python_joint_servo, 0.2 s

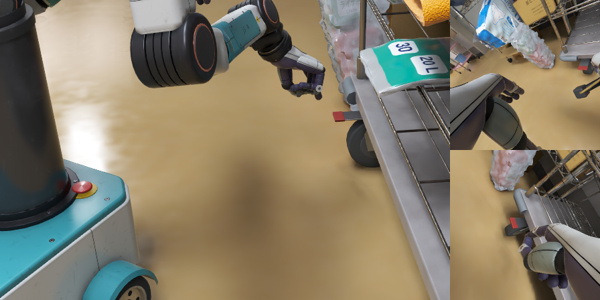R joints 14 13 -11 99 -16 -62 39, 496 -254 216, -12 -11 -99, 93 -37 -7, 0, tips 33 78 94, 29 110 115, 5 29 74, -8 26 69, -19 29 64. L joints 20 1 -46 124 -29 -90 37, 450 -39 403, 0 0 -100, -100 0 0, 93, tips 15 10 122, 21 -103 119, 4 -105 123, -13 -106 119, -28 -101 98. Torso joints 23. Camera -622 -862 848, 71 50 -49, 55 -83 -7
right.servo_j([0.248, 0.232, -0.184, 1.726, -0.284, -1.077, 0.680])
right.gripper.move(0.000)
right.move_thumb(0.033, 0.078, 0.094)
right.move_index(0.029, 0.110, 0.115)
right.move_middle(0.005, 0.029, 0.074)
right.move_ring(-0.008, 0.026, 0.069)
right.move_little(-0.019, 0.029, 0.064)
left.servo_j([0.353, 0.014, -0.805, 2.167, -0.510, -1.578, 0.648])
left.gripper.move(0.093)
left.move_thumb(0.015, 0.010, 0.122)
left.move_index(0.021, -0.103, 0.119)
left.move_middle(0.004, -0.105, 0.123)
left.move_ring(-0.013, -0.106, 0.119)
left.move_little(-0.028, -0.101, 0.098)
torso.move(0.023)

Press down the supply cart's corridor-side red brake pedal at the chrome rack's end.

right.servo_j([0.391, 0.212, -0.239, 1.510, -0.340, -1.062, 0.786])
right.move_ring(-0.008, 0.026, 0.068)
